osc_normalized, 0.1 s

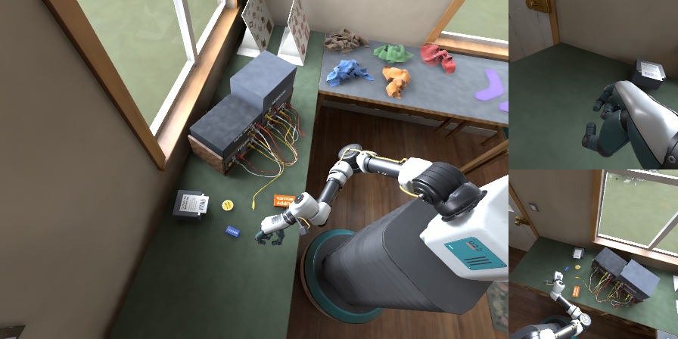R 447 -366 122, 38 36 -85, 78 -62 9, 11, tips 17 28 107, 18 65 108, 7 44 74, -10 40 66, -21 39 60. Base. Camera 620 -269 1054, -30 -37 -88, -81 58 3

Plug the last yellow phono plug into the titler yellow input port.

[0.003, 0.000, -0.002, 0.000, 0.000, 0.000, 0.75, 0.000, 0.000, 0.000, 0.000, 0.000, 0.000, 0.000, 0.000, 0.000, 0.000, 0.000, 0.000, 0.000, 0.000, 0.000, -0.017, -0.041, 0.000]
